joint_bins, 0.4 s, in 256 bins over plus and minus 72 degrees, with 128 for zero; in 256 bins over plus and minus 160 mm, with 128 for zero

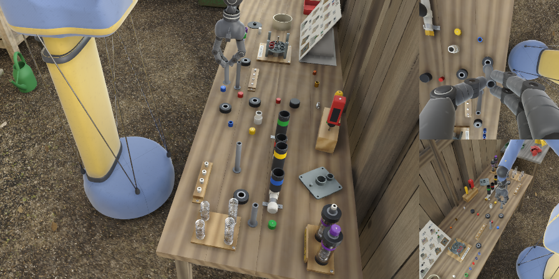R joints 117 26 -135 124 -50 5 3, 599 -127 258, -4 1 -100, -100 4 4, 5, tips 0 -15 176, 15 12 178, -15 12 178. Torso joints 869. Base. Camera 720 -1338 1019, -11 70 -70, 99 16 0

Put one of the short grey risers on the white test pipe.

123 148 134 120 114 129 105 0 128 128 128 128 128 128 128 128 128 128 128 128 128
